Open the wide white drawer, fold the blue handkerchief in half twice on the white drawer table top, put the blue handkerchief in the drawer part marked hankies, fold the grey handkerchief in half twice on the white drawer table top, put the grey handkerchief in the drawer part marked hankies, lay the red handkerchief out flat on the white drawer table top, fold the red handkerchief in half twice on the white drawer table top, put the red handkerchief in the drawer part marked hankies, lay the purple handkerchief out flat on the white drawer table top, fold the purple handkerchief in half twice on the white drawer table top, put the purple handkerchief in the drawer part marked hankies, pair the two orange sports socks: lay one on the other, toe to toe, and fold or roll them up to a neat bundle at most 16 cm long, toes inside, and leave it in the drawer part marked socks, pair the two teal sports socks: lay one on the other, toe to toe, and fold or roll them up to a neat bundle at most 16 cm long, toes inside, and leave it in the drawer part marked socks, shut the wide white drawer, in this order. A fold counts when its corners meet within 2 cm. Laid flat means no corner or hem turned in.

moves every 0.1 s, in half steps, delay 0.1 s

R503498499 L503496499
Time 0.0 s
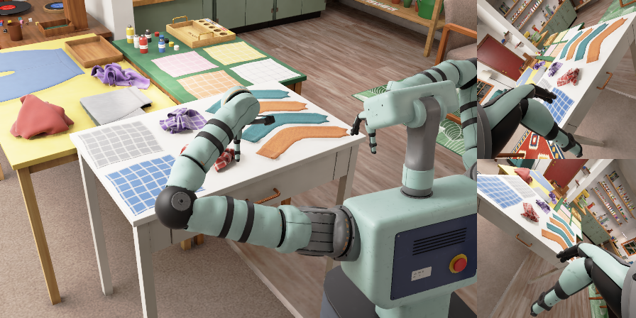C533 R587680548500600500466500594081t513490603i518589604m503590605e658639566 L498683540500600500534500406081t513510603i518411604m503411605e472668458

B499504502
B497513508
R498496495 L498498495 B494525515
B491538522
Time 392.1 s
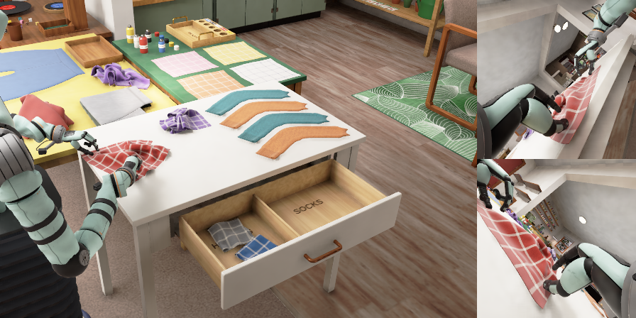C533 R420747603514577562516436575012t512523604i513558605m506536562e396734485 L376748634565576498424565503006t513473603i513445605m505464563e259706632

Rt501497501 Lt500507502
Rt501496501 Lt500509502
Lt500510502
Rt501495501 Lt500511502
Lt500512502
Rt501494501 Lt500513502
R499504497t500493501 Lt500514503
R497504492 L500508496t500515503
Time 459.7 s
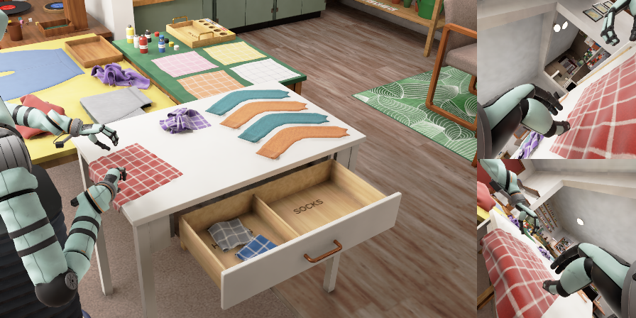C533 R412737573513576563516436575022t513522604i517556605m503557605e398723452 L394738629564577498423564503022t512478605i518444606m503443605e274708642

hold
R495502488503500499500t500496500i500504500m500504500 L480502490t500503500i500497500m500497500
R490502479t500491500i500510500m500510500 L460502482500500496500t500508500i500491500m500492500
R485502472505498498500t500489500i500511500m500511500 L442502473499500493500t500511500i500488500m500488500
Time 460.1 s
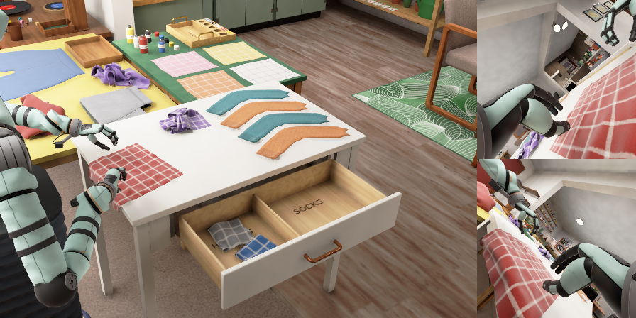C533 R412737572514576564516435574024t513521604i517557605m503558605e398723452 L392738628564577498423564503023t512479605i518443606m503443606e273708641

R483502467507498499500 L431502468499500493500
R485504468507500499500 L433504469499500493500
R487504471507500499500 L440504472500500491500
R489506477507498499500 L451504478500502491500
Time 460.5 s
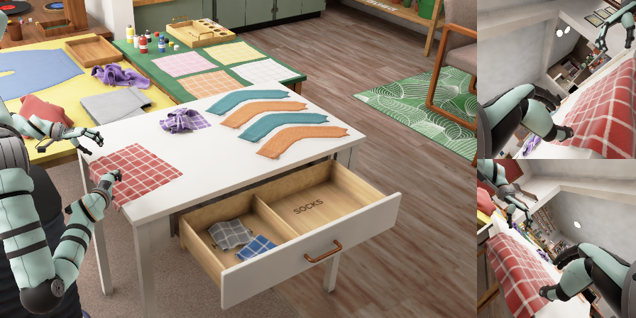C533 R409737566514573567515432571045t512511604i518568605m503568605e392721445 L379738622568574497426568503045t512489605i518432606m503431606e259708630

R491506482508498497500 L460506482499502493500
R494506486508500497500 L473506487499500493500
R496506491505500498500 L483506489499500493500
R496512496504500500500 L490512493501500494500
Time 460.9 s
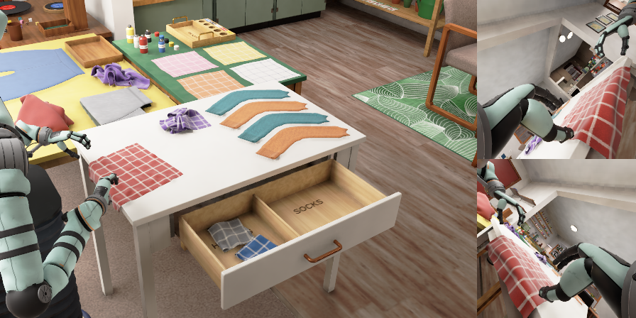C533 R408738562514569571514428568045t512510604i518568605m503569605e387720441 L371738619572569497431572503046t512489605i518431606m503431606e250708619

R496520498504500500500 L497520496500500496500
R498530499504500500500 L499528497
R498538499504500497500 L498536499500502496500
R497544501504498497500 L498544499
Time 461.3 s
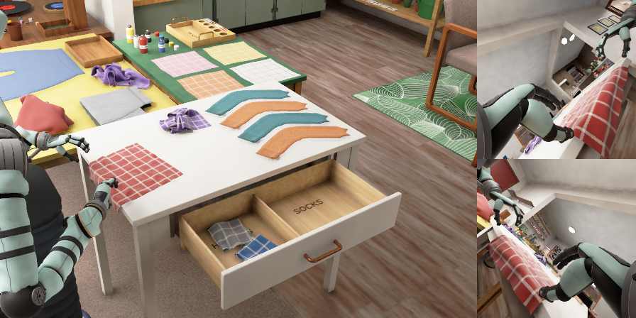C533 R407742562514566573514425565045t512510604i518568605m503569605e383722442 L370742618574567496433574503046t512489605i518431606m503431606e250711614

R497548501503498499500 L501546498499500497500
R499542502 L501538498499500497500
R500530500502500501500 L501528498
R498516499
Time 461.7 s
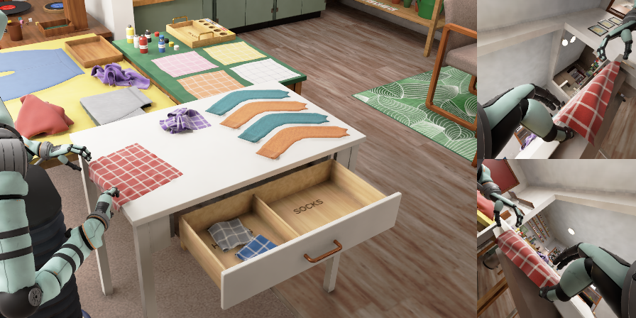C533 R407751562514565575512424564045t512510604i518568605m503569605e380724444 L371751618576564496436576503046t512489605i518431606m503431606e253716609

hold
L496502498
hold
hold
L498502499
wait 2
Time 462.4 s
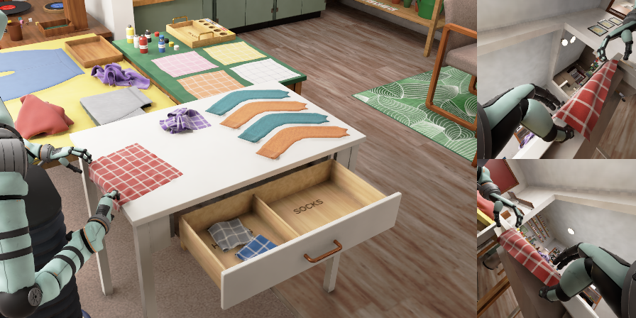C533 R407753563514564575513423563045t512510604i518568605m503569605e380725445 L371753618576565496435576503046t512489605i518431606m503431606e254717609

R499502497 L497502501501500498500
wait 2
R498502499
hold
R496496498t500506500i500495500m500495500 L496496496t500494500i500506500m500505500
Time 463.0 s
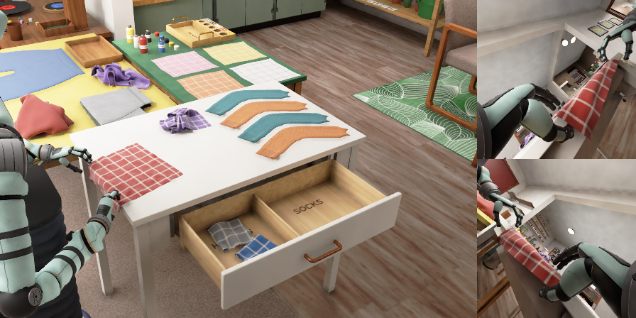C533 R408753563514564575513423563045t512510604i518568605m503569605e380725445 L371753618577564496436577503046t512489605i518431606m503431606e254717609

R492488494m500490500 L492488494i500510500
R488480492t500506500i500495500m500495500 L490480493t500494500i500505500m500506500
R488470492t500504500i500495500m500495500 L490470493t500495500i500505500m500506500
R493462496500502500500t500504500i500495500 L494462495499498502500t500498500i500501500m500503500
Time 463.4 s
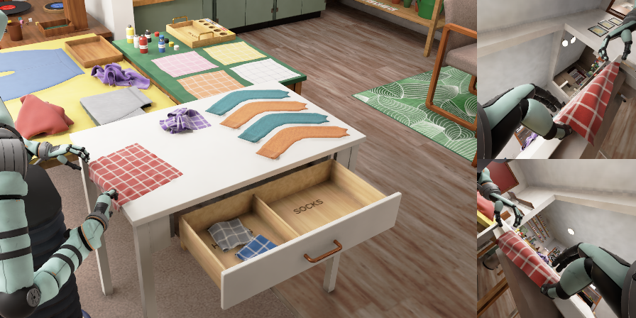C533 R406748562514564575512424563033t513516604i517562605m503561605e380724443 L369748617576564496436577503032t512483605i518439606m503438606e251715609

R498458499497506501500t501500500i501500500m500500501 L499458497500496504500t501495499i500505499m500502499
R504458504493508501500t500505499i500497500m500498500 L507458504499494506500t500498500i500501500m500502500
R512460508492510503500t500502500i500499500m500499500 L513460509499492506500t500496499i500504499m500502499
R519472516493510501500t500504499i500497499m500498499 L519472512501492507500t501492498i500506499m500504499
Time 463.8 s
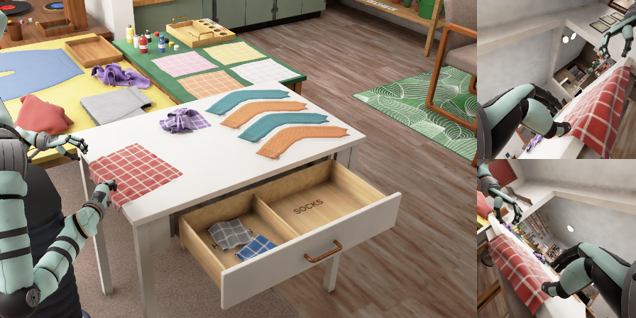C533 R407740562517567572516426565027t513519604i518559605m503560605e380723442 L371740618574567498433574500026t513480604i518442605m503440605e250711613

R526488524495508502500t501509498i500494499m500496499 L526488515501492507500t500501500i500499500m500501500
R535498533495506502500t500499500i500500501m500499500e558516549 L535498524500494504500t500503501
R545500545496506500500i500502501m500501501e568516561 L543502530500496504500
R552502557496506500500 L551502537500496504500
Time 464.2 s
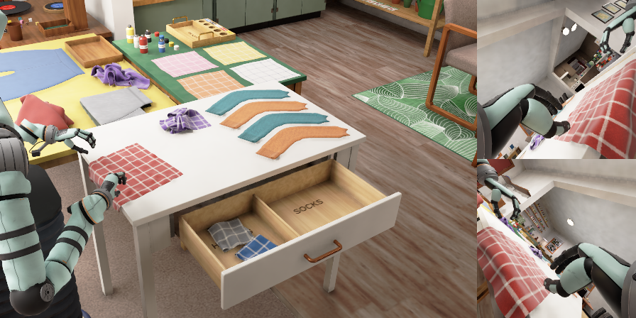C533 R414738569520571568521430568021t513523603i518557605m503557605e386725448 L378737623571571502429571497025t513479604i518442605m503442605e255712620

R558502567495506502500m500501500 L556502541500494504500
R563500571495506502500 L559502543500494504500
R565500575496506500500 L562502546499494506500
R564502574496506500500 L562502546499494506500
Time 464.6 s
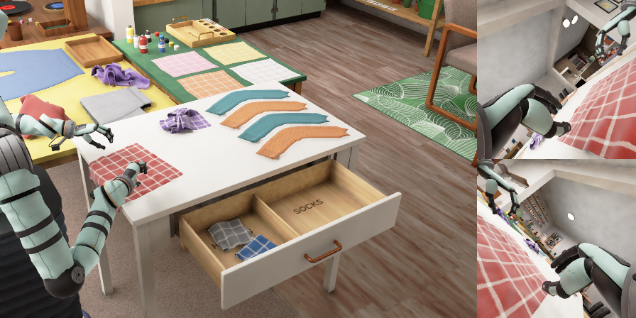C533 R428738584522574564525432569026t513520604i518559605m503558605e399728464 L391738633568573504427568494026t513480605i518441605m503442605e267714631

R564502574495508502500 L561504544502494505500e588492557
R559502570495508502500 L557504542502496505500e584488551
R554502563496506500500 L551502537500496504500e579490539
R543502553497506501500 L543502530500494504500
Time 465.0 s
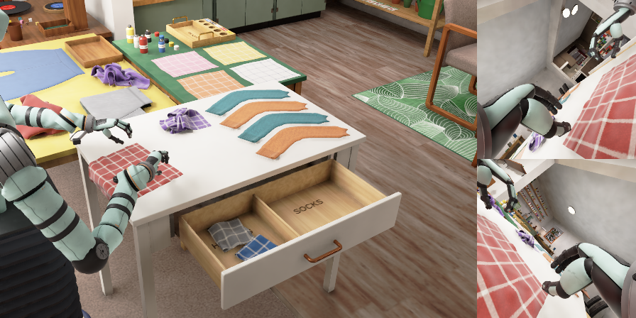C533 R443739601525576560529435570026t513520604i518559605m503558605e409727482 L405739643564576507424565491026t513480605i518441605m503442605e282713641

R533502541496506503500 L533504523500494504500
R522504527495506502500 L522504513500496504500
R510506512 L511506505500496504500
R501510503498502499500 L503512499
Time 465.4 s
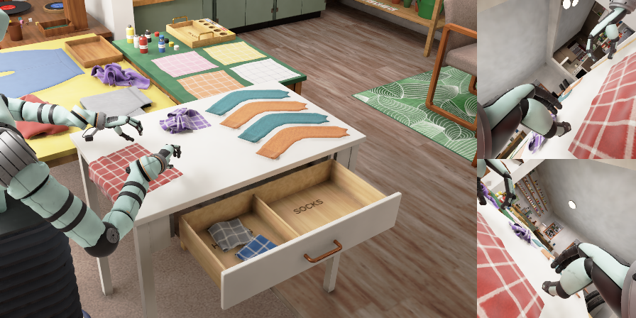C533 R450739609526578556533438571026t513520604i518559605m503558605e413725493 L412740648561578509422562488026t513480605i518441605m503442605e291712645

R498516499 L497516496
R497524496 L496522496
R497528496 L497528496
R497526496 L499526497
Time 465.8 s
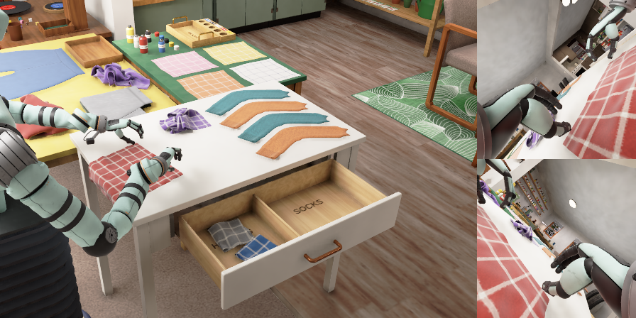C533 R450743609527579556533438571026t513520604i518559605m503558605e412725495 L412744648561579509422562488026t513480605i518441605m503442605e291713644

R496518498 L497520496
R496512498 L497512496
hold
Rt500499501
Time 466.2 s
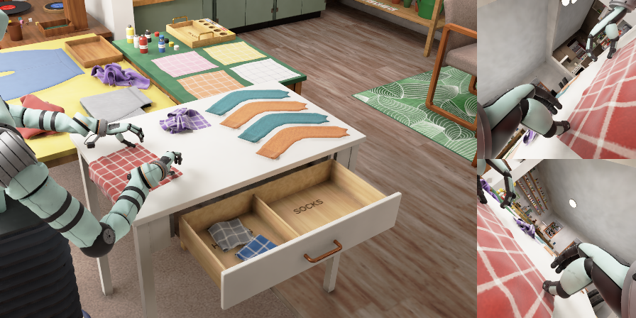C533 R450747609527578556533438571025t513521604i518559605m503558605e410726495 L412747648561579509422562488023t513477604i518441605m503442605e292716642

Lt500504500
Rt500498501
Rt500497501 Lt500505500
Rt500496501 Lt500505501
R499502497 L501504498t500505501
R503502495t500495501 L507504499t500506501
R507504495 L514504498
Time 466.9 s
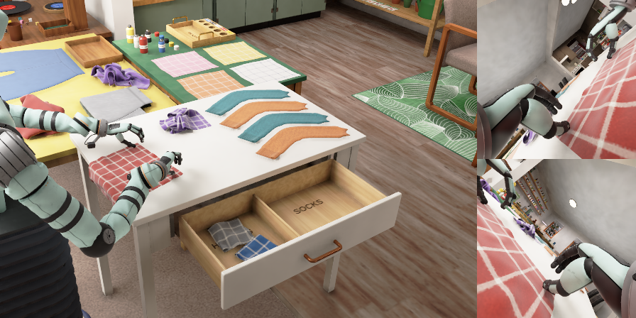C533 R450747609526579556533438571024t513522605i518559605m503558605e410726495 L412747648561579509422562488024t513478604i518441605m503442605e292716642

R511504492t499495500 L519504498t500506501
R512504490t499494500 L522504500t500507501
R512504490t498494500 L524504501t500507502
R513504493 L524504501
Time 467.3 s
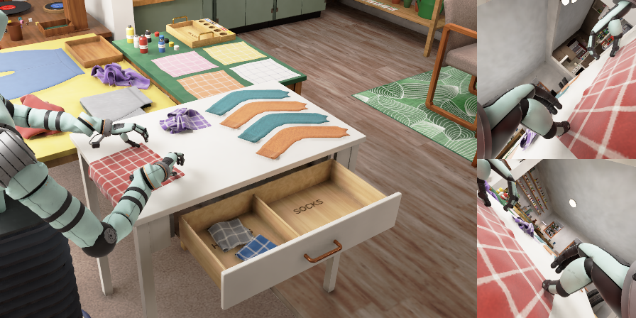C533 R453747608526579556533438571025t514521604i518559605m503558605e412725494 L417747649561579509422562488025t513479604i518441605m503442605e297716643

R513504493t498494501 L524506501
R512504490 L524506501t500508501
R512504490t497494501 L524506501
R513504493 L524506501
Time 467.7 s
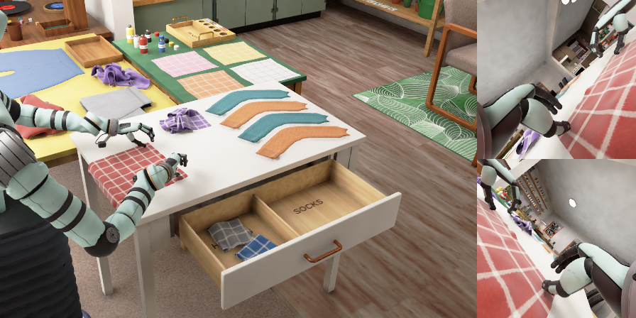C533 R455747607526579556533438571025t514521604i518559605m503558605e414724493 L422747649561579509422562488025t513479605i518441605m503442605e301716643

R513504491t497493501 L524506501
R513506491 L524506501t500508501
R511506492 L524508501
R511506492 L520508501t500508501
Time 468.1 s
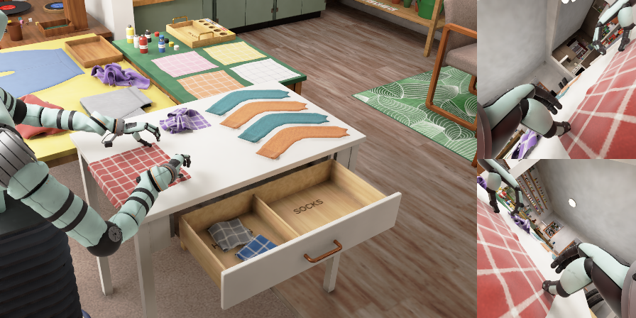C533 R458746605526579556533438571025t513521604i518559605m503558605e416723492 L427746650561579509422562488025t513479605i518441605m503442605e307716643

R508506493 L515506501
R505506494 L510506498t500509501
Rt497492501
L501508498
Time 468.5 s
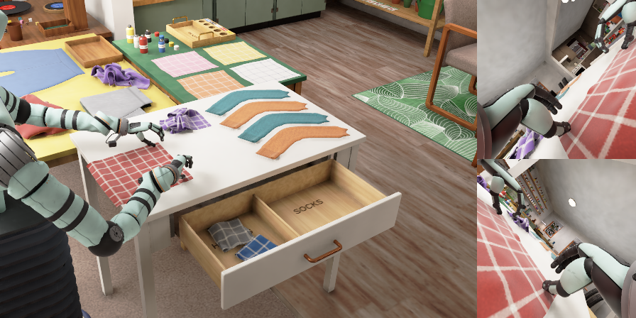C533 R459746604526579556533438571025t513521604i518559605m503558605e417722491 L430746650561579509422562488026t512480605i518441605m503442605e310715643

hold
Lt501509500
Rt497491501
hold
R499498497 L499498497
R499482497 L499484497
R498470499t498492500 L498470499t501506501
